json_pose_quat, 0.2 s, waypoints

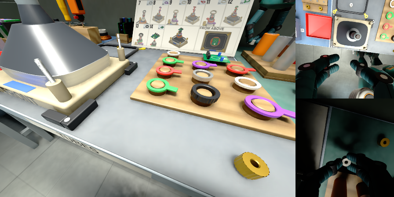R 704 -251 49, 3 1 -100, 22 -98 0, 6, tips 0 -12 145, 12 12 146, -12 11 146. L 295 325 357, 0 0 -100, 0 -100 0, 22, tips 0 20 145, 12 -19 147, -12 -19 147. Base. Head 16 42. Camera 173 23 133, 72 20 -67, 27 -96 0
{"right": {"position": [0.704, -0.251, 0.049], "rotation": [0.002, -0.994, -0.109, -0.017], "gripper": 0.006, "thumb": [0.000, -0.012, 0.145], "index": [0.012, 0.012, 0.146], "middle": [-0.012, 0.011, 0.146]}, "left": {"position": [0.295, 0.325, 0.357], "rotation": [0.000, 1.000, -0.001, 0.000], "gripper": 0.022, "thumb": [0.000, 0.020, 0.145], "index": [0.012, -0.019, 0.147], "middle": [-0.012, -0.019, 0.147]}, "base": [0.000, 0.000, 0.000], "head": [0.274, 0.730]}

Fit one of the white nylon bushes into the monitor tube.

{"right": {"position": [0.700, -0.247, 0.101], "rotation": [0.002, -0.988, -0.152, -0.017], "gripper": 0.000, "thumb": [0.000, -0.001, 0.140], "index": [0.012, 0.002, 0.142], "middle": [-0.012, 0.003, 0.143]}}
